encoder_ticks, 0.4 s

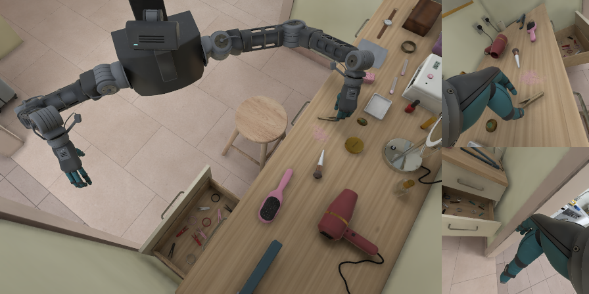R joints 0 80 41 128 86 -98 32, 391 -400 501, 0 0 -100, 100 0 0, 96, tips 15 -12 123, 21 106 124, 4 106 125, -13 107 122. L joints 67 85 -42 80 104 -83 -32, 492 582 460, 0 0 -100, -89 46 0, 22, tips 15 -21 124, 15 -72 126, 6 -44 75, -10 -40 66. Torso joints 245. Base. Camera 894 -40 1489, -38 12 -92, 34 94 -2
2046,2956,2513,3508,3022,938,2407,96,15,-12,123,21,106,124,4,106,125,-13,107,122,2809,3019,1572,2955,3230,1099,1686,22,15,-21,124,15,-72,126,6,-44,75,-10,-40,66,245,0,0,2048

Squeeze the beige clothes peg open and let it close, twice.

2046,2956,2512,3508,3022,938,2407,96,15,-12,123,21,106,124,4,106,125,-13,107,122,2783,3039,1560,2974,3247,1136,1686,22,15,-21,124,15,-73,126,6,-44,75,-10,-40,66,245,0,0,2048
